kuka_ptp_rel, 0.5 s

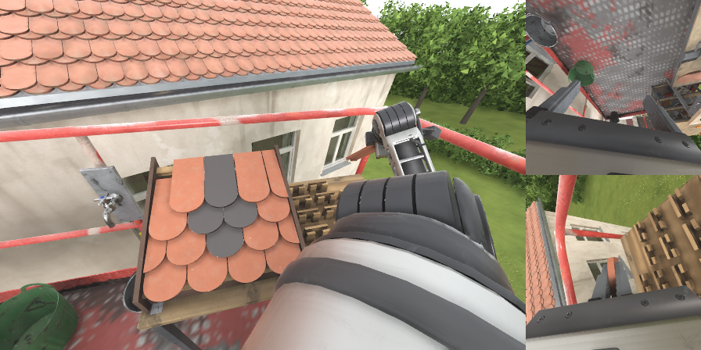R joints -35 34 83 125 19 -98 -78, 93 -690 331, 2 -79 -62, -44 55 -71, 10. L joints 12 109 6 120 94 -88 49, 365 425 402, 29 25 -93, -36 92 14, 110. Torso joints 473. Base. Head -53 37. Camera 92 -70 592, 48 -64 -61, -80 -60 0

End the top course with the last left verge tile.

R: PTP_REL {A1 5.87, A2 -0.55, A3 -25.67, A4 12.21, A5 -22.98, A6 2.04, A7 20.76}
R: GRIP(0.0)
